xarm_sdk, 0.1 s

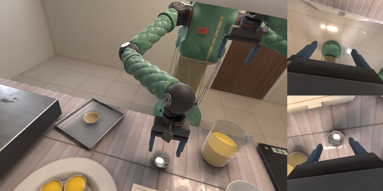R 1013 -160 72, 17 2 -99, 8 -100 0, 85. L 640 44 304, 0 0 -100, 0 -100 0, 110. Camera 1336 -211 540, -78 -12 -62, -23 97 11
right.set_servo_cartesian([1012.6, -159.6, 72.2, -179.8, -9.9, 4.6])
right.set_gripper_position(656)
left.set_servo_cartesian([640.0, 44.2, 304.1, -179.9, 0.1, 0.0])
left.set_gripper_position(850)

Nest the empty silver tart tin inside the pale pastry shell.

right.set_servo_cartesian([1013.4, -160.7, 61.5, -179.8, -9.9, 4.6])
left.set_servo_cartesian([640.0, 44.4, 304.1, -179.9, 0.1, 0.0])
